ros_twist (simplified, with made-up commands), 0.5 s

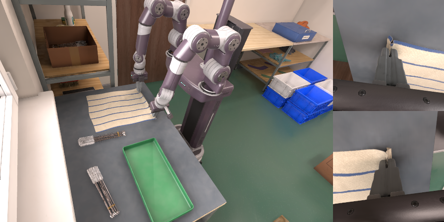R 323 -142 23, -1 10 -100, -100 0 1, 2. L 325 99 25, 1 -34 -94, 100 1 0, 2. Base. Camera 731 767 778, -43 -60 -67, -87 46 15

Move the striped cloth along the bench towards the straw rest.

right_twist: {linear: {x: -0.034, y: 0.001, z: -0.017}, angular: {x: 0.01, y: -0.01, z: 0.00}}
right_gripper: {position: 0.038}
left_twist: {linear: {x: -0.035, y: 0.000, z: -0.015}, angular: {x: 0.01, y: -0.02, z: 0.00}}
left_gripper: {position: 0.044}
cmd_vel: {linear: {x: 0.000, y: 0.000}, angular: {z: 0.000}}
